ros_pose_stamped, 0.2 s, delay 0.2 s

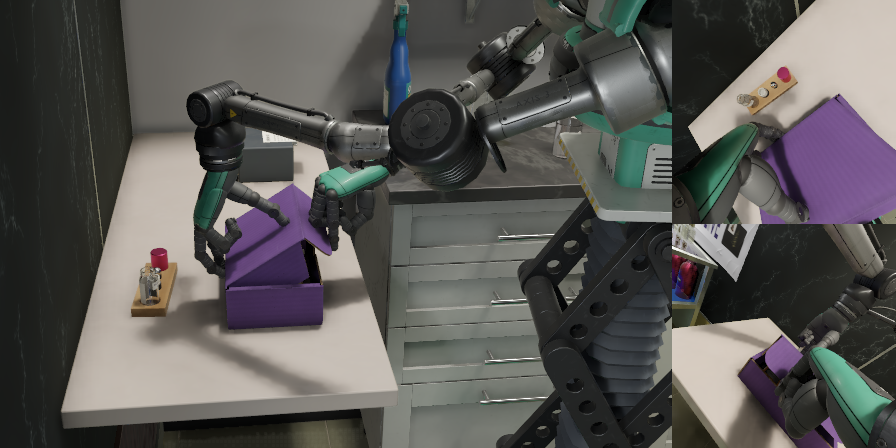R 401 -16 91, 22 16 -96, 83 48 28, 0, tips 21 43 81, 18 45 124, 6 43 75, -10 40 66, -22 39 60. L 519 3 96, -62 -9 -78, -77 -12 63, 96, tips 16 10 122, 24 -109 123, 6 -110 124, -10 -40 66, -21 -39 60. Base. Camera 347 1094 660, 4 -90 -44, -100 -5 2
right_pose: {position: {x: 0.4014, y: -0.0161, z: 0.0915}, orientation: {x: 0.494, y: 0.858, z: 0.128, w: 0.056}}
right_gripper: {position: 0.0000}
right_thumb: {thumb_x: 0.0206, thumb_y: 0.0434, thumb_z: 0.0806}
right_index: {index_x: 0.0176, index_y: 0.0453, index_z: 0.1237}
right_middle: {middle_x: 0.0064, middle_y: 0.0425, middle_z: 0.0751}
right_ring: {ring_x: -0.0099, ring_y: 0.0399, ring_z: 0.0662}
right_little: {little_x: -0.0225, little_y: 0.0393, little_z: 0.0602}
left_pose: {position: {x: 0.5187, y: 0.0031, z: 0.0965}, orientation: {x: 0.716, y: -0.613, z: -0.218, w: 0.252}}
left_gripper: {position: 0.0960}
left_thumb: {thumb_x: 0.0161, thumb_y: 0.0096, thumb_z: 0.1224}
left_index: {index_x: 0.0235, index_y: -0.1091, index_z: 0.1230}
left_middle: {middle_x: 0.0061, middle_y: -0.1099, middle_z: 0.1241}
left_ring: {ring_x: -0.0100, ring_y: -0.0402, ring_z: 0.0661}
left_little: {little_x: -0.0215, little_y: -0.0387, little_z: 0.0596}
base: {forward: 0.0000, left: 0.0000, turn_left: 0.000}

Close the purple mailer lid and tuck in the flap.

right_pose: {position: {x: 0.4086, y: -0.0189, z: 0.0851}, orientation: {x: 0.497, y: 0.857, z: 0.123, w: 0.052}}
right_thumb: {thumb_x: 0.0206, thumb_y: 0.0442, thumb_z: 0.0807}
right_index: {index_x: 0.0165, index_y: 0.0504, index_z: 0.1248}
right_middle: {middle_x: 0.0065, middle_y: 0.0448, middle_z: 0.0779}
right_ring: {ring_x: -0.0095, ring_y: 0.0402, ring_z: 0.0659}
right_little: {little_x: -0.0225, little_y: 0.0393, little_z: 0.0601}
left_pose: {position: {x: 0.5147, y: 0.0021, z: 0.0938}, orientation: {x: 0.715, y: -0.613, z: -0.221, w: 0.254}}
left_gripper: {position: 0.0890}
left_thumb: {thumb_x: 0.0164, thumb_y: 0.0079, thumb_z: 0.1229}
left_index: {index_x: 0.0235, index_y: -0.0976, index_z: 0.1272}
left_middle: {middle_x: 0.0061, middle_y: -0.0970, middle_z: 0.1273}
left_ring: {ring_x: -0.0101, ring_y: -0.0403, ring_z: 0.0662}
left_little: {little_x: -0.0209, little_y: -0.0387, little_z: 0.0590}
base: {forward: 0.0001, left: 0.0000, turn_left: 0.000}
